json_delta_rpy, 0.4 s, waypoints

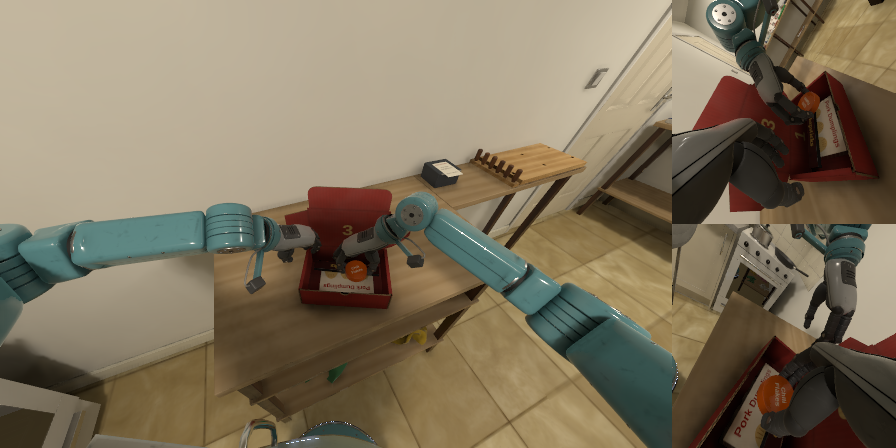R 461 -17 107, 0 0 -100, 7 100 0, 48, tips 15 15 124, 21 78 126, 4 77 125. L 464 125 150, 29 14 -95, -57 82 -5, 39, tips 15 -22 124, 21 -83 125, 4 -70 125. Base. Camera 127 7 582, 72 6 -69, 8 -100 0

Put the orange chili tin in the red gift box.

{"right": {"position": {"x": -0.2, "y": -0.7, "z": 0.0}, "rotation": {"roll": 0.1, "pitch": -0.1, "yaw": 0.0}, "grip": 0.35, "thumb": {"thumb_x": 1.7, "thumb_y": 20.7, "thumb_z": -3.8}, "index": {"index_x": -1.2, "index_y": -14.2, "index_z": -2.1}, "middle": {"middle_x": 0.4, "middle_y": -6.3, "middle_z": -1.3}}, "left": {"position": {"x": 4.8, "y": 24.3, "z": 1.8}, "rotation": {"roll": 2.3, "pitch": -5.4, "yaw": -16.7}, "grip": 0.27, "thumb": {"thumb_x": 0.5, "thumb_y": -5.5, "thumb_z": -1.0}, "index": {"index_x": 0.0, "index_y": 9.7, "index_z": -0.5}, "middle": {"middle_x": 0.0, "middle_y": 1.2, "middle_z": -0.5}}, "base": {"forward": 0.0, "left": -0.2, "turn_left": 0.0}}
